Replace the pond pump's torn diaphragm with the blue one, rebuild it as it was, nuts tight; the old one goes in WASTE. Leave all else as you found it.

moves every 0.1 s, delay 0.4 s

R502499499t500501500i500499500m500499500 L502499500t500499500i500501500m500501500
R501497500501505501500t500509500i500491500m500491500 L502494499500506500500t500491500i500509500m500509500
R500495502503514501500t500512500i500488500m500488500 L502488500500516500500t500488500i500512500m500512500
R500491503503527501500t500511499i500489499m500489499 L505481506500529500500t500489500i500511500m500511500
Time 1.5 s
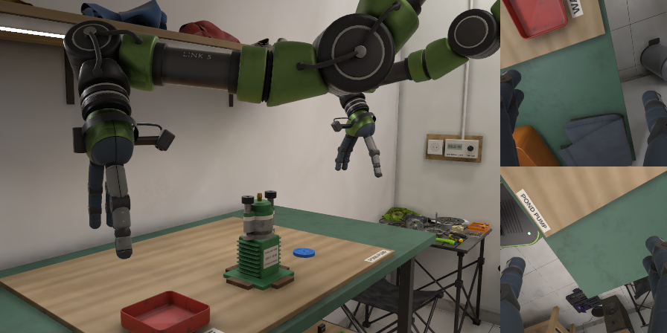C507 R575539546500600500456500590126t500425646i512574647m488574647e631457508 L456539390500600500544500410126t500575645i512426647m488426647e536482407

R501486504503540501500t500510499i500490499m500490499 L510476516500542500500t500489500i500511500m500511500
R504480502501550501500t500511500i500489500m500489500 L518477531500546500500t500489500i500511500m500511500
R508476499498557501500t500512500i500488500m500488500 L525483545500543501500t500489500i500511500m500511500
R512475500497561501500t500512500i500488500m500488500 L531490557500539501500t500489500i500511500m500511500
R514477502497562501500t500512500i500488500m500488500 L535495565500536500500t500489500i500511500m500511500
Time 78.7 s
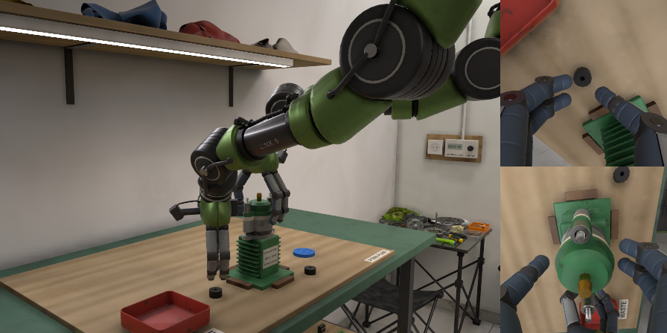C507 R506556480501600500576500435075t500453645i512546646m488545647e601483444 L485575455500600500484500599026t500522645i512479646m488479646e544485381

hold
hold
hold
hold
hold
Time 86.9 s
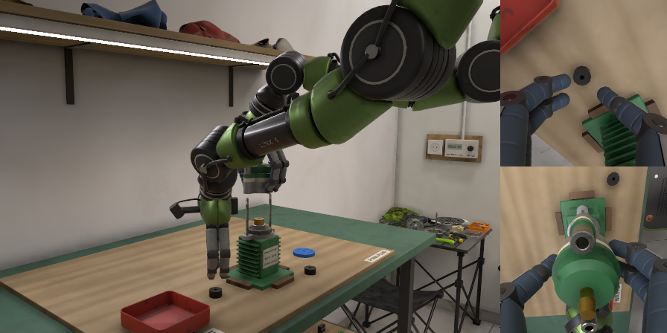C507 R506538480500600500576500435049t500468645i512534646m488533646e603484444 L485575456501600500483500599029t500524645i512478647m488478647e544485381

R517480513500504500500 L502430500
R521484518500506500500 L503425501500502500500
R527487524500508500500 L507423505500509500500
R531488527500509500500 L512425511500519500500
R534489530500510500500 L520435521500534500500
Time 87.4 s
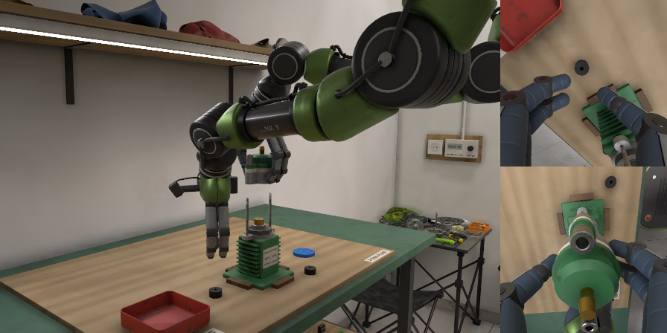C507 R508532482500600500575500434049t500468645i512534646m488533646e604485444 L485559456500600500484500599029t500524645i512478647m488478647e548488377

R535488531500510500500 L528448530499548500500
R536489531500511500500 L534466536500559500500
R536488531500511500500 L536481540500564500500
R536489531500511500500 L536491541500566500500
R536488532500511500500 L533497539500565501500
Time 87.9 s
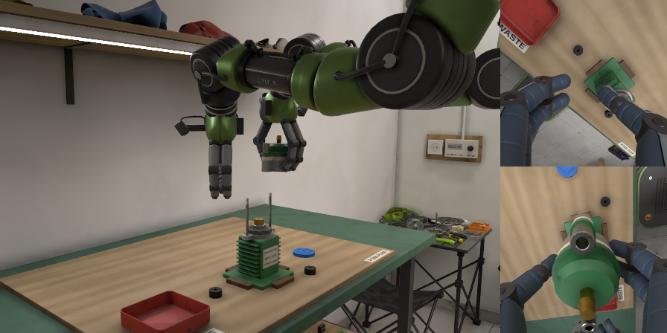C507 R519528492500600500567500426049t500468645i512534646m488533646e610487446 L490533461500600500511500599029t500524645i512478647m488478647e547486380

R536488531500510500500 L522502535500564506500
R536488531500510500500 L510508530501563512500
R537488530500510499500 L498511523502562517500
R536488531501511499500 L490513518502560520500
R536488531501511499500 L488512513502561519500
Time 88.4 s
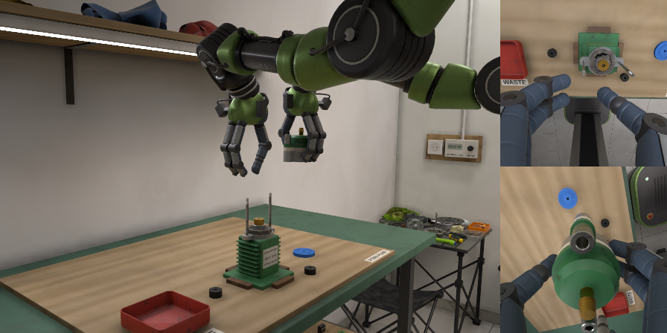C507 R532524504499600500556500417049t500468645i512534646m488533646e616490448 L502529475497600500582502557029t500524645i512478647m488478647e541476395

R536489530501511500500 L490511511500562518500
R536488530500510500500 L496510508498565514500
R536488530500510500500 L502509506495566510500
R536488531500510500500 L509507501492566505500
R536488531500511500500 L514506495489565501500
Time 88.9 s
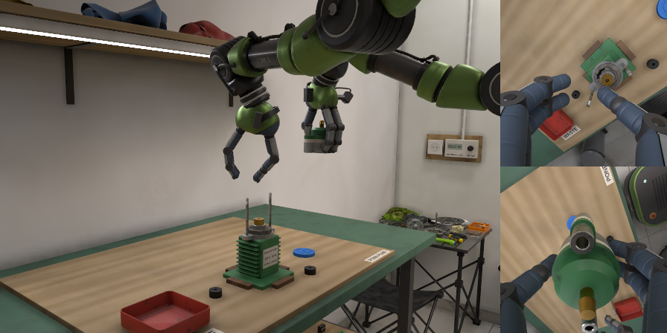C507 R546520516500600500544500410049t500468645i512534646m488533646e621491451 L499534483478597512595524482029t500524645i512478647m488478647e540467406

R536488531500511500500 L518504489486563496500
R535488530500511500500 L520502484484559494500
R535488530501511499500 L518499483485549493500
R534488529501510499500 L515498484487537493500
R533489527501510499500 L510498487491523495500
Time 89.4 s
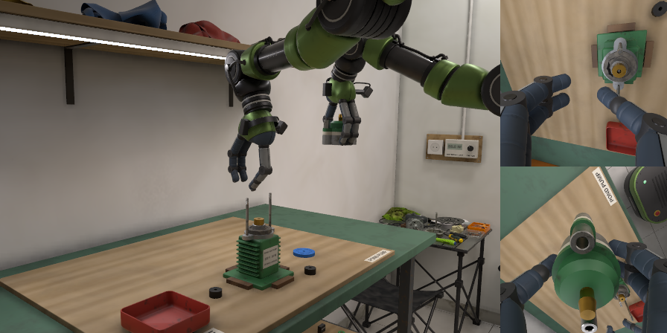C507 R560516528499600500531500405049t500468645i512534646m488533646e624491454 L501538485485597520546525415029t500524645i512478647m488478647e541460413

R529490524500509500500
R524491520500507500500
R519492515500505500500
R512494509
hold
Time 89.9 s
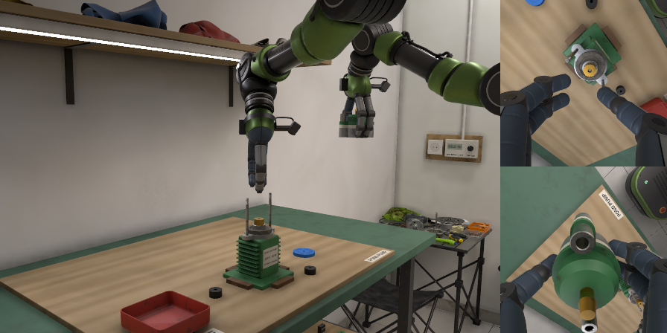C507 R573513539500600500518500402049t500468645i512534646m488533646e626490459 L506538480500600508502508400029t500524645i512478647m488478647e542455418

R503498500501501500500
R501498499
hold
hold
R500498498
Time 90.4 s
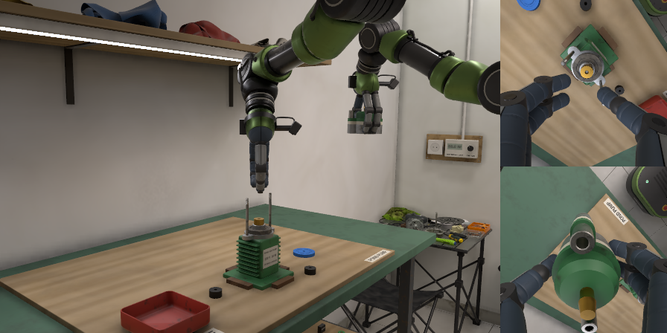C507 R577511543500600500514500401049t500468645i512534646m488533646e627489461 L507538480500600507501507400029t500524645i512478647m488478647e542455418

hold
R499498497 L501498496
L501498495
R499498497
L500498495
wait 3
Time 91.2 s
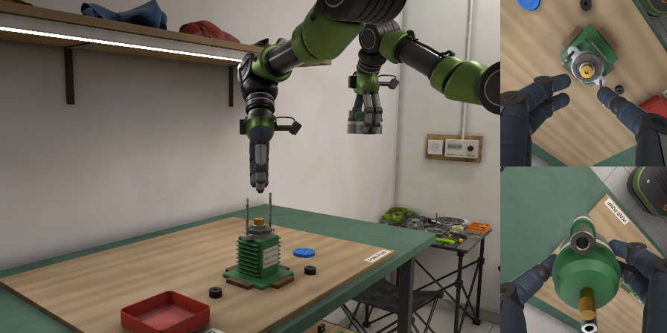C507 R577511543500600500513501401049t500468645i512534646m488533646e627489461 L507538479500600507501507400029t500524645i512478647m488478647e543456417

R500499498
R500502498e498502502 L501502498e499500502
R500509498e498510502 L501510498e499507502
R500519498e498519502 L501520497e498516503
R500528498e499526501 L501529497e497519504
R500533498e499529501 L501533498e497520505
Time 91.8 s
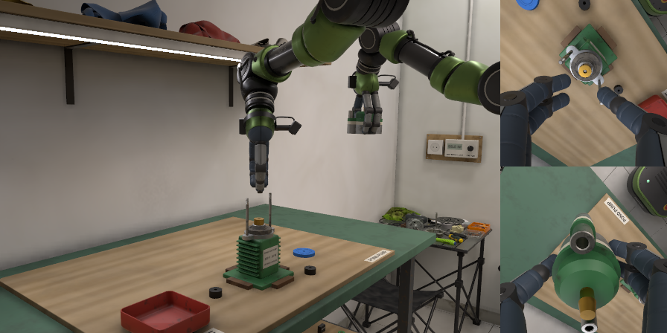C507 R577511543500600500513501401049t500468645i512534646m488533646e627489461 L506538479500600507501507400029t500524645i512478647m488478647e543457417

R500533498e499530501 L500533498e497522505
R500532498500500500500e499530501 L501532498e498524504
R501527498e498529502 L501528497e499528501
R501520498e497526504 L501521497e500531498
hold
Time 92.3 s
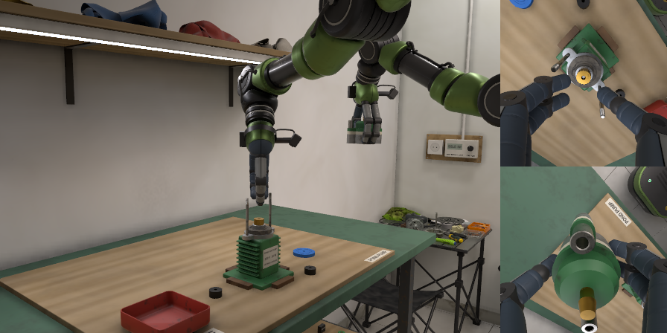C507 R577520543500600500513500401049t500468645i512534646m488533646e627499460 L506547479500600507501507400029t500524645i512478647m488478647e542464418

hold
hold
hold
hold
Lt500494500i500506500m500505500
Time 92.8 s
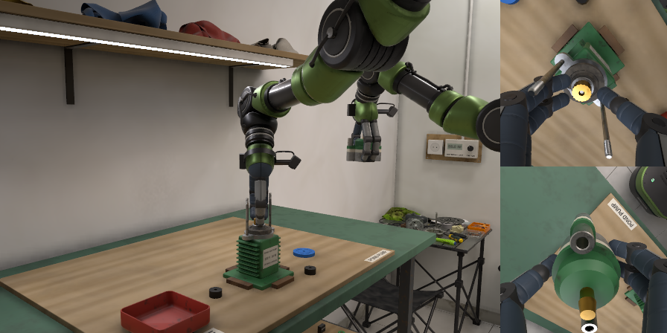C507 R577530543500600500513500401049t500468645i512534646m488533646e627508461 L506556479500600507501507400029t500524645i512478647m488478647e543475417

L500500498t500490500
Lt500495500i500506500m500505500
Lt500495500i500506500m500505500
Lt500500499m500505500
Lt500493498i500505498m500504499
L500499497500499500500t500481491i500514493m500513494
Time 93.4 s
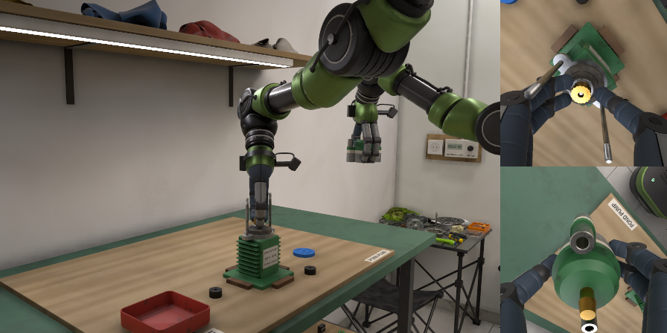C507 R577530543500600500513500401049t500468645i512534646m488533646e627508461 L506556479500600507501507400018t500517645i512482647m488481647e542474417

L500499497500495500500t500471484i500522489m500520490
L501498498500477500500t500475487i500520491m500518492
L501498498500455500500
L502498499500435500500t500475486i500521490m500520491
L501498499500424500500t500474486
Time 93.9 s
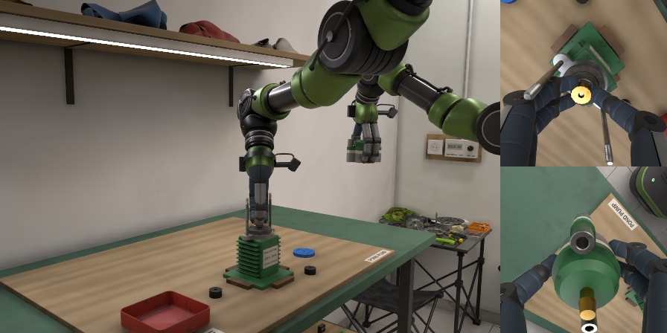C507 R577530543500600500513500401049t500468645i512534646m488533646e627508461 L506557479500600507502507400012t500514644i512486646m488485646e542474418

L500497498499420500500i500518491
L500497498499418499500
L500497498500418499500
L500497498500421499500t500475487
L500497497500441498500
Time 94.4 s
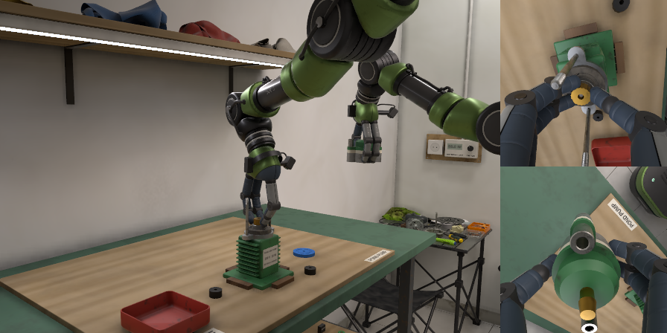C507 R577530543500600500513500401049t500468645i512534646m488533646e627508461 L507557480494600506569508428010t500514644i512488646m488485646e538471417

L500497497500464498500
hold
hold
hold
hold
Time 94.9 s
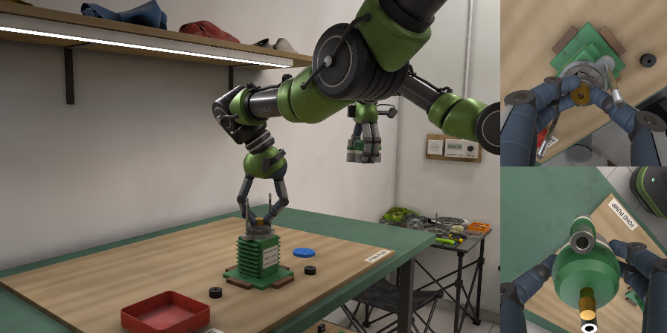C507 R577530543500600500513500401049t500468645i512534646m488533646e627508461 L507557480492600499599508508010t500514644i512487646m488485646e539485406

R500498498 Lt500481491i500514493m500515493
L500498496500503500500t500494497i500505498m500505498
L500498496500523500500t500501500i500499500m500499500
L499498495500547500500t500502500i500498500m500498500
L499498495500566500500t500502500i500496500m500496500
L500498496500576500500t500503500i500496500m500496500
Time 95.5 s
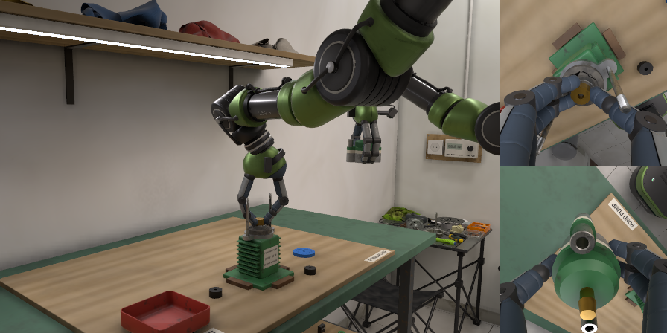C507 R577530543500600500513500401049t500468645i512534646m488533646e627508461 L507557480493600499599507513011t500514644i512487646m488485646e540486405

L501498496499580499500
L501498496499581499500i500498500
L501497495499582499500t500500499
L502497494499578500500t500499499
L502497494499558500500
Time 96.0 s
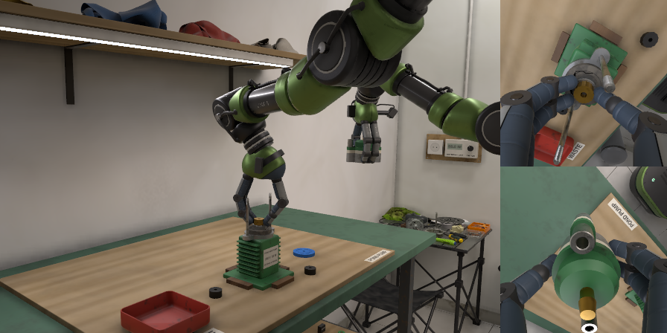C507 R577530543500600500513500401049t500468645i512534646m488533646e627508461 L506557479493600505586509450020t500520645i512483646m488481646e537474415

L502497494498535500500
Li500498500
Lt500501501i500497500m500499500
Lt500502501
Lt500502501
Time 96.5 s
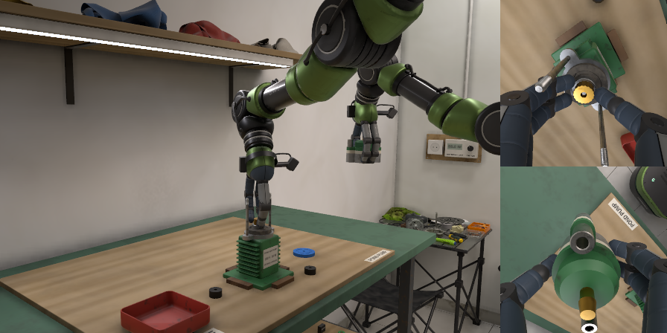C507 R577530543500600500513500401049t500468645i512534646m488533646e627508461 L506557479500600508508508401021t500520644i512482646m488480646e542474418

Lt500498501i500504500m500503500
Lm500504500
L501498497501499500500t500496500
Lt500495500i500504500m500504500
L501498498501495500500t500496498i500503499m500502499
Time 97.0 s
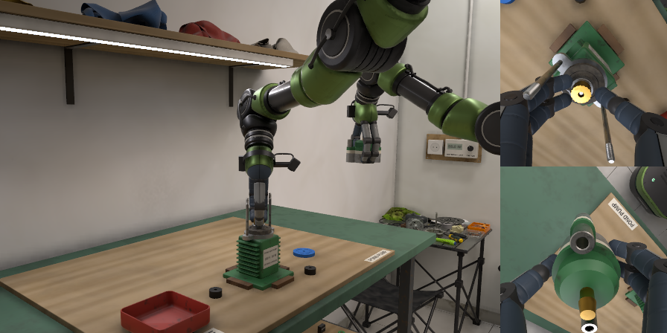C507 R577530543500600500513500401049t500468645i512534646m488533646e627508461 L506557479500600506500506400025t500521645i512480646m488480646e542473418

L501499498501476500500t500484493i500513496m500512496
L502499498501454501500t500476488i500519492m500518492
L502498499500435501500t500476488i500518492m500518492
L502498499500424500500t500474486i500519491m500518492
L501497499500420499500i500517492
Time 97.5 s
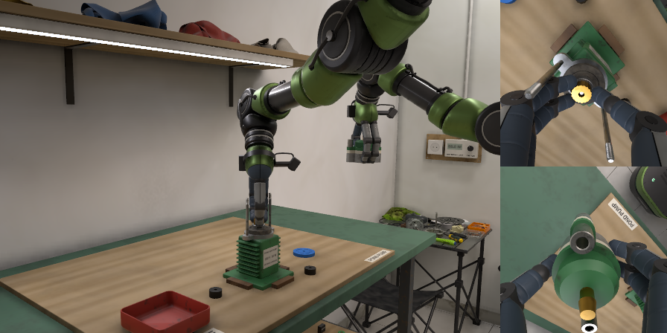C507 R577530543500600500513500401049t500468645i512534646m488533646e627508461 L506556479500600507502507400014t500516645i512485646m488485646e542473418

L501497499500418499500t500476487
L501497499500418499500i500516493
L501497499500422499500
L501497498501441498500
L501497498
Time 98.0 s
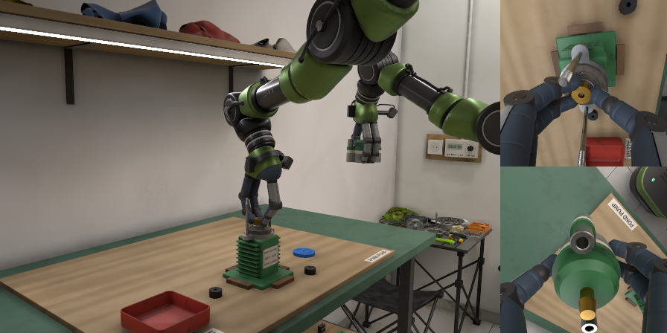C507 R577530543500600500513500401049t500468645i512534646m488533646e627508461 L507557479493600505576508436009t500514644i512488645m488487645e538475415

Rt500522495i500478494 L501497498501484499500t500477488
hold
hold
hold
Ri500480495m500482496 L501498497500499500500t500483492i500513494m500513494
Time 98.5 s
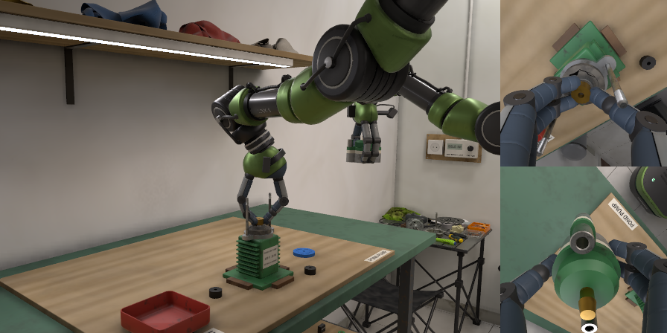C507 R577530543500600500513500401049t500468645i512534646m488533646e627508461 L507557480493600499599507510009t500513643i512488645m488487645e539486406

L500498497500503500500t500494498i500505499m500505499
Rt500522494 L500498497500523500500t500501500i500499500m500499500
L500498496500547500500t500502500i500498500m500498500
Ri500481495 L500498496500566500500t500503500i500497500m500497500
L500498496500576500500m500497500
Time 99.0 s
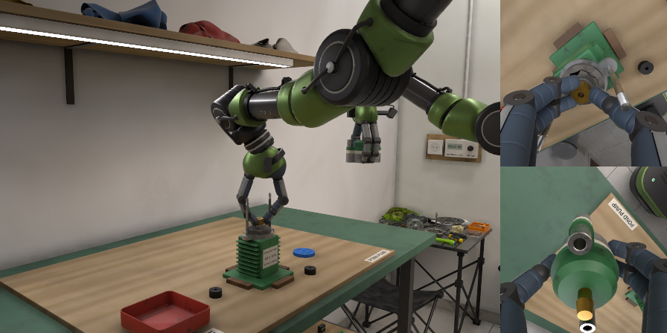C507 R577530543500600500513500401049t500467645i512533646m488533646e627508461 L507557480493600499599507513010t500514644i512487646m488486645e540486405

L501498496500580499500
L501498496499581499500t500500499
L501497495499582499500
L501497495499578500500t500499499
L501497494499558500500
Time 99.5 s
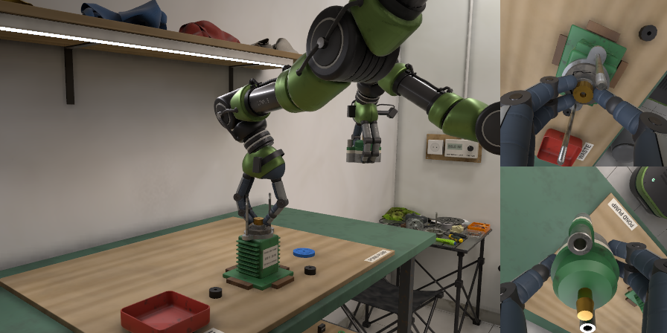C507 R577530543500600500513500401049t500467645i512533646m488533646e627508461 L506557480493600505580509441018t500519644i512484646m488483646e537474415

L502497495499535500500t500498499
Lt500499500i500498500m500499500
Lt500501501i500497500m500498500
Lt500502502i500496500m500498501
Lt500503502m500498501
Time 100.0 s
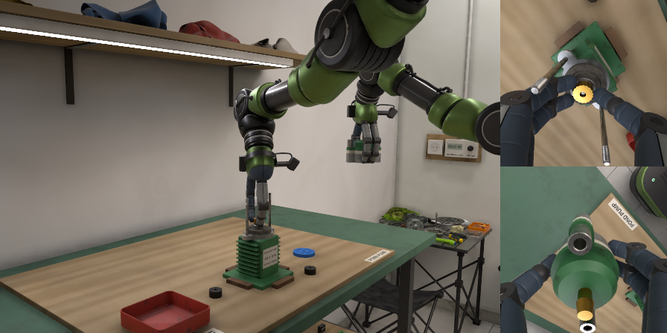C507 R577530543500600500513500401049t500467645i512533646m488533646e627508461 L506556479500600508505508400018t500518643i512484646m488483646e542474417

Lt500499502i500503501m500502501
Lt500497500m500505500
L500499497t500495500i500504500
L500499497501499500500t500495499i500503499m500503499
L500499497501495500500t500486494i500511496m500511496
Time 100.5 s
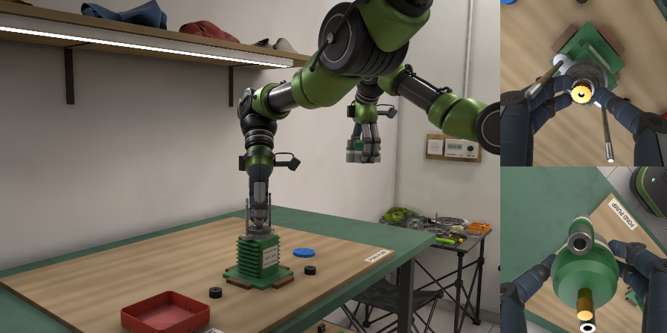C507 R577530543500600500513500401049t500467645i512533646m488533646e627508461 L506556479500600507500507400023t500520645i512480646m488481647e543475417

L501499498501476500500t500482491i500515494m500515494
L502498499500454500500t500487494i500510496m500511496
L502498499500435500500t500487495i500510496m500511496
L502498499500424500500t500484493i500512495m500512495
L502498499500420500500t500480491i500514495m500514495
